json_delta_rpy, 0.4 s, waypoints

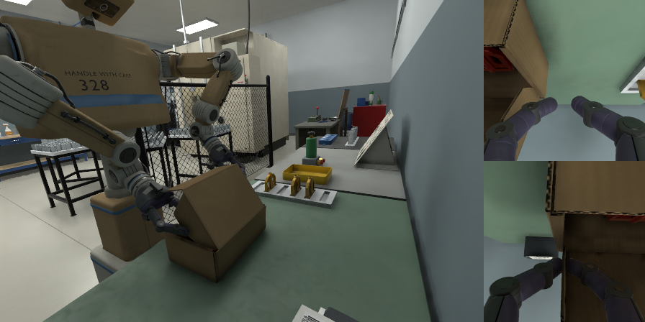R 453 -110 108, 86 -1 -50, 1 100 1, 0, tips 0 -8 145, 0 6 146. L 428 168 125, 72 -9 -69, 7 100 -6, 14, tips 0 15 146, 0 -15 147. Base. Camera 811 -405 377, -53 81 -26, 85 53 -8

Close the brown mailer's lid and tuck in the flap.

{"right": {"position": {"x": 0.0, "y": 1.6, "z": -0.3}, "rotation": {"roll": 0.0, "pitch": 0.1, "yaw": 0.0}, "grip": 0.01, "thumb": {"thumb_x": 0.0, "thumb_y": 11.9, "thumb_z": -6.1}, "index": {"index_x": 0.0, "index_y": -15.9, "index_z": -7.8}}, "left": {"position": {"x": -26.5, "y": -9.2, "z": 73.8}, "rotation": {"roll": -6.8, "pitch": 13.9, "yaw": -6.1}, "thumb": {"thumb_x": 0.0, "thumb_y": 0.5, "thumb_z": 0.5}, "index": {"index_x": 0.0, "index_y": 0.2, "index_z": 0.2}}, "base": {"forward": -0.4, "left": -0.1, "turn_left": 0.0}}
